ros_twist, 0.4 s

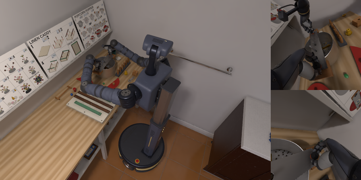R 701 -284 999, 0 1 -100, 84 -55 0, 20, tips 14 30 124, 25 65 125, 6 64 125, -10 41 57, -22 41 52. L 634 -37 999, 0 0 -100, -45 89 0, 20, tips 17 -29 124, 23 -64 125, 5 -64 125, -10 -41 57, -22 -41 52. Base. Camera -334 761 2090, 36 -56 -75, -79 -60 7

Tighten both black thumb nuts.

right_twist: {linear: {x: 0.000, y: 0.001, z: 0.000}, angular: {x: -0.01, y: -0.01, z: -0.83}}
right_gripper: {position: 0.005}
right_thumb: {thumb_x: 0.000, thumb_y: 0.000, thumb_z: 0.000}
right_index: {index_x: 0.000, index_y: 0.000, index_z: 0.000}
right_middle: {middle_x: 0.000, middle_y: 0.000, middle_z: 0.000}
right_ring: {ring_x: -0.001, ring_y: 0.003, ring_z: -0.001}
right_little: {little_x: 0.000, little_y: 0.000, little_z: 0.000}
left_twist: {linear: {x: 0.000, y: 0.001, z: 0.001}, angular: {x: -0.01, y: 0.00, z: -0.83}}
left_gripper: {position: 0.005}
left_thumb: {thumb_x: -0.004, thumb_y: 0.004, thumb_z: 0.002}
left_index: {index_x: 0.000, index_y: 0.000, index_z: 0.000}
left_middle: {middle_x: 0.000, middle_y: -0.002, middle_z: 0.001}
left_ring: {ring_x: -0.001, ring_y: -0.002, ring_z: -0.003}
left_little: {little_x: -0.001, little_y: -0.002, little_z: -0.003}
cmd_vel: {linear: {x: 0.000, y: 0.000}, angular: {z: 0.000}}
